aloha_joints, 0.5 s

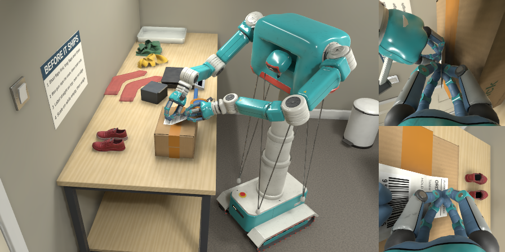R joints 49 10 -26 69 20 -67 106, 657 -84 137, 63 22 -75, 34 -94 1, 3, tips 0 -8 123, 8 0 122, 0 8 123, -4 0 120. L joints 63 26 -79 86 -5 -37 129, 589 -37 157, 76 -54 -35, -61 -44 -66, 3, tips 0 7 123, 9 0 124, 0 -9 123, -8 0 123. Torso joints 505. Base. Camera 1254 1130 997, -42 -72 -56, -87 50 1
[1.098, 0.452, -1.372, 1.495, -0.088, -0.642, 2.247, 0.03, 0.000, 0.007, 0.123, 0.009, 0.000, 0.124, 0.000, -0.009, 0.123, -0.008, 0.000, 0.123, 0.861, 0.172, -0.451, 1.212, 0.348, -1.166, 1.854, 0.02, 0.000, -0.008, 0.123, 0.008, 0.000, 0.122, 0.000, 0.008, 0.123, -0.004, 0.000, 0.120, 0.505, 0.000, 0.000, 0.000]

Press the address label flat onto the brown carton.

[1.099, 0.453, -1.372, 1.496, -0.087, -0.641, 2.247, 0.38, 0.000, 0.036, 0.121, 0.027, 0.000, 0.123, 0.000, -0.026, 0.123, -0.036, 0.000, 0.121, 0.853, 0.168, -0.455, 1.193, 0.343, -1.144, 1.855, 0.00, 0.000, 0.003, 0.115, -0.008, 0.000, 0.112, 0.000, -0.008, 0.112, 0.006, 0.000, 0.113, 0.504, 0.000, 0.000, 0.000]
